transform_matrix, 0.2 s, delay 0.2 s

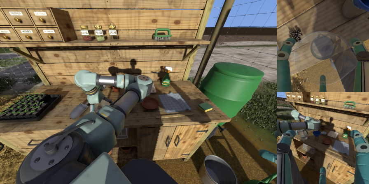R 343 -84 402, 31 93 -21, 84 -38 -40, 142, tips 0 -82 147, 71 41 147, -71 41 147. L 262 525 122, 19 6 -98, 73 -68 10, 142, tips 0 82 147, 71 -41 147, -71 -41 147. Camera 92 59 558, 61 54 -58, 66 -75 0
right matrix: 0.450 0.836 0.314 0.343 0.053 -0.376 0.925 -0.084 0.892 -0.399 -0.213 0.402; gripper: 0.142; thumb: 0.000 -0.082 0.147; index: 0.071 0.041 0.147; middle: -0.071 0.041 0.147
left matrix: 0.656 0.730 0.193 0.262 0.734 -0.676 0.062 0.525 0.176 0.101 -0.979 0.122; gripper: 0.142; thumb: 0.000 0.082 0.147; index: 0.071 -0.041 0.147; middle: -0.071 -0.041 0.147

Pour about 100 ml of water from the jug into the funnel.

right matrix: 0.449 0.836 0.315 0.343 0.052 -0.376 0.925 -0.084 0.892 -0.399 -0.213 0.402
left matrix: 0.656 0.729 0.194 0.264 0.733 -0.677 0.063 0.525 0.178 0.101 -0.979 0.118; gripper: 0.137; thumb: 0.000 0.074 0.147; index: 0.064 -0.037 0.147; middle: -0.064 -0.037 0.147
